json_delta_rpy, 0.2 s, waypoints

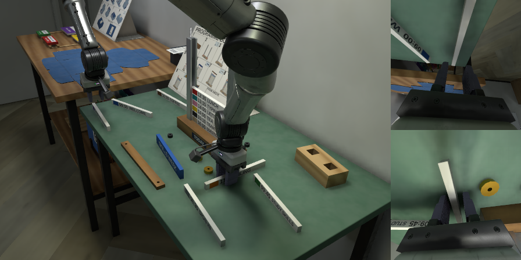R 403 -199 734, 0 0 -100, 0 100 0, 30. L 222 394 802, 2 38 -93, -100 6 1, 32. Camera -94 -813 1337, 46 73 -50, 85 -53 1

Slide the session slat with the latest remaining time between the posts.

{"right": {"position": {"x": 0.7, "y": -0.5, "z": -0.1}, "rotation": {"roll": 0.1, "pitch": -0.1, "yaw": 0.0}, "grip": 0.00}, "left": {"position": {"x": 0.1, "y": 0.0, "z": 0.0}}}
